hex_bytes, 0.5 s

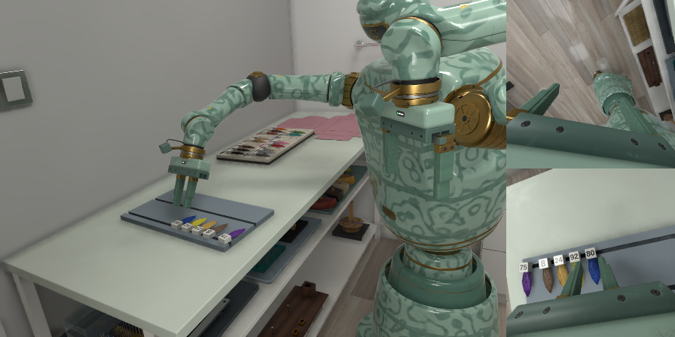R -233 415 954, -28 88 -39, -81 0 58, 29. L 232 240 570, 4 100 1, -26 0 97, 110. Base. Camera 490, -3 33 94, 100 10 0

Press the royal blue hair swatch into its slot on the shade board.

86181D9FE800800800BC5800800800800800800000800800800
